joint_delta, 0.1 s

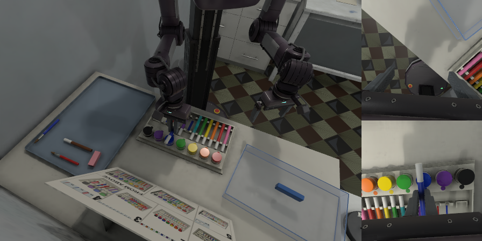R joints -8 -8 19 112 -51 -95 -114, 407 -258 76, 15 -3 -99, -59 -81 -6, 11. L joints 1 -6 -12 103 -22 -106 33, 434 95 98, 0 0 -100, 0 -100 0, 110. Torso joints 828. Base. Camera 780 -326 670, -56 14 -82, 22 98 2

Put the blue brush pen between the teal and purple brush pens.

R469486421512578452489489 L500500500499500501500500 B500500500
